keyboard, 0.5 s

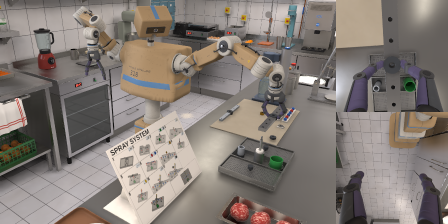R -414 485 1630, 0 100 0, 82 0 -57, 126, tips 0 -74 146, 0 74 147. L 516 575 1289, 17 96 24, 81 0 -58, 33, tips 0 25 146, 0 -24 146. Base. Camera 774, 0 40 92, 100 -1 0

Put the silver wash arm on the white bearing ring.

L> x15 B 97 -1 0.1
